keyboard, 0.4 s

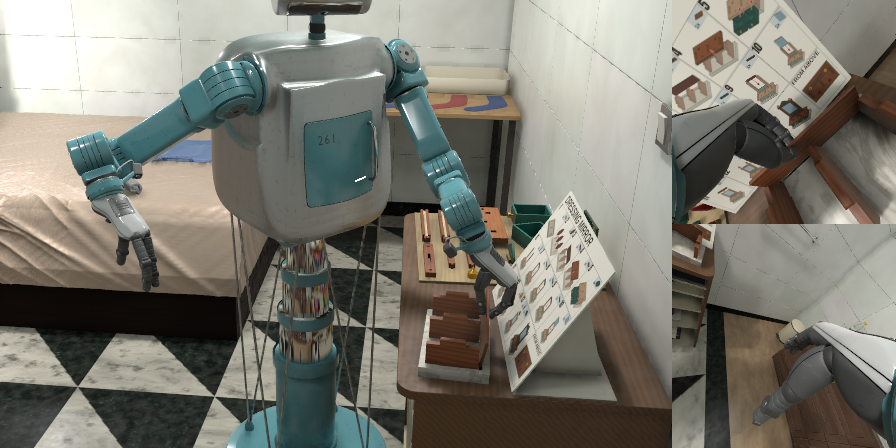R -348 593 1234, 0 100 1, 65 1 -76, 96, tips 15 -12 123, 21 106 124, 4 106 125. L 322 747 1386, -15 99 8, -96 -16 24, 1, tips 16 -38 124, 22 -55 125, 5 -54 125. Base. Camera 832, 1 38 93, 100 -1 0

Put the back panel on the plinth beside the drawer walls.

L> d3 f6 s2 x1
